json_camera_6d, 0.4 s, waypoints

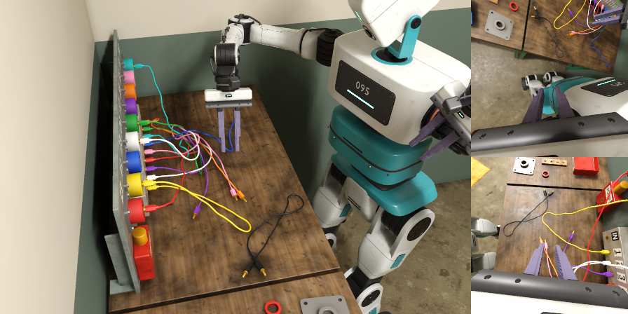R -16 -29 1223, 3 96 29, -100 6 -7, 28. L 422 -20 963, -23 47 85, -48 -82 32, 28. Base. Camera 953, 0 -76 -65
{"right": {"position": [-0.016, -0.029, 1.223], "rotation": [0.086, 0.286, -0.954, -0.996, 0.057, -0.072], "gripper": 0.028}, "left": {"position": [0.422, -0.020, 0.963], "rotation": [-0.845, 0.337, -0.414, -0.482, -0.815, 0.320], "gripper": 0.028}, "base": [0.000, 0.000, 0.000]}

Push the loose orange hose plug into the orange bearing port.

{"right": {"position": [0.014, 0.061, 1.270], "rotation": [0.476, 0.194, -0.858, -0.853, 0.339, -0.397], "gripper": 0.028}, "left": {"position": [0.422, -0.020, 0.963], "rotation": [-0.846, 0.337, -0.414, -0.482, -0.815, 0.320], "gripper": 0.029}, "base": [0.000, 0.000, 0.000]}
